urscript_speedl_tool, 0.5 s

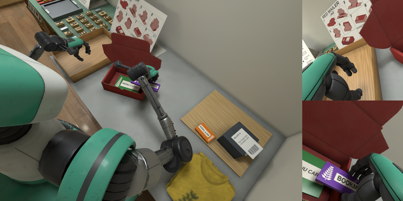R -1 628 501, 1 100 3, 41 -3 91, 40, tips 15 13 125, 21 67 126, 4 68 126, -12 70 122, -28 63 109. L -337 601 650, 8 98 16, -45 17 -88, 37, tips 15 -21 125, 23 -73 126, 7 -73 125, -10 -40 67, -21 -39 60. Base. Camera 734, 4 85 52, 100 -4 0

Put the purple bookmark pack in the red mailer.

speedl(in_tool([0.213, -0.010, 0.014, 0.00, 0.01, -0.19]), a=5) # right
rq_move(188) # right
set_thumb([0.000, 0.000, 0.000]) # right
set_index([0.000, 0.000, 0.000]) # right
set_middle([0.000, 0.000, 0.000]) # right
set_ring([0.000, 0.000, 0.000]) # right
set_little([0.000, 0.000, 0.000]) # right
speedl(in_tool([0.000, 0.000, 0.000, 0.00, 0.00, 0.00]), a=5) # left
rq_move(155) # left
set_thumb([0.000, 0.000, 0.000]) # left
set_index([0.000, 0.000, 0.000]) # left
set_middle([0.000, 0.000, 0.000]) # left
set_ring([0.000, 0.000, 0.000]) # left
set_little([0.000, 0.000, 0.000]) # left
set_base([0.000, 0.000, 0.000])
